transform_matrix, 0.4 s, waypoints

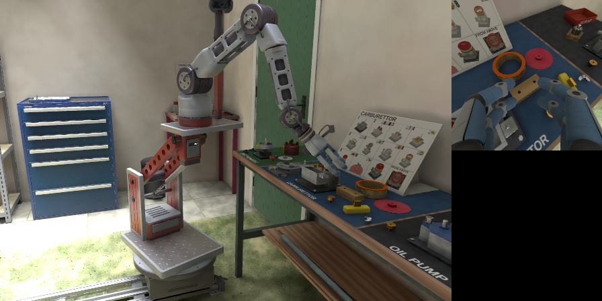R 872 179 115, 58 45 -68, 61 -80 0, 36, tips 18 -26 147, 18 26 147, -18 26 147, -18 -26 146. Base. Camera 1515 -885 473, -75 62 -25, 63 77 1
matrix: 0.543 0.606 0.581 0.872 0.410 -0.795 0.446 0.179 0.733 -0.005 -0.681 0.115; gripper: 0.036; thumb: 0.018 -0.026 0.147; index: 0.018 0.026 0.147; middle: -0.018 0.026 0.147; ring: -0.018 -0.026 0.146
base: 0.000 0.000 0.000

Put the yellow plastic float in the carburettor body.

matrix: 0.671 0.189 0.717 0.925 0.128 -0.982 0.139 0.148 0.730 -0.001 -0.684 0.105
